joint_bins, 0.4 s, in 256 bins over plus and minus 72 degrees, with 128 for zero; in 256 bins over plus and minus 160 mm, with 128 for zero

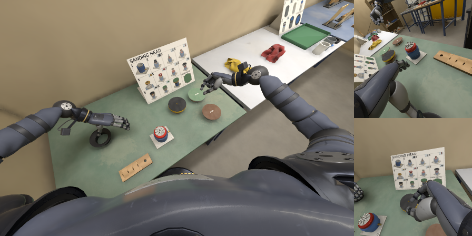R joints 22 58 -26 105 97 -51 18, 501 -202 242, -19 71 -68, 97 26 0, 5, tips 16 33 125, 16 62 125, 7 44 75, -10 40 66, -21 39 60. L joints 44 67 -68 95 116 -63 -73, 401 285 106, -19 -7 -98, -8 100 -6, 96, tips 15 30 113, 21 -122 113, 4 -123 115, -12 -124 110, -29 -118 91. Torso joints 857. Base. Camera 115 -9 690, 48 -7 -87, -14 -99 0

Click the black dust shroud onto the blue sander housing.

128 128 128 128 128 128 128 14 128 128 128 128 128 128 128 128 128 128 128 128 128 128 128 124 133 133 114 129 119 93 255 128 128 128 128 128 128 128 128 128 128 128 128 128 128 128 128 128 128 128
